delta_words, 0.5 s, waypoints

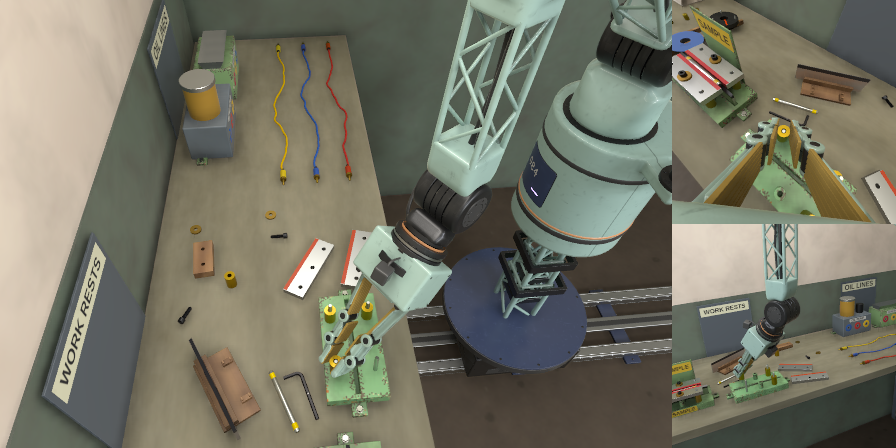R 7 765 341, -50 77 -41, -63 0 78, 19. Base. Camera 849, 0 77 64, 100 0 0

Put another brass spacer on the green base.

R down 16 tipaway 1 close 5 B500500500
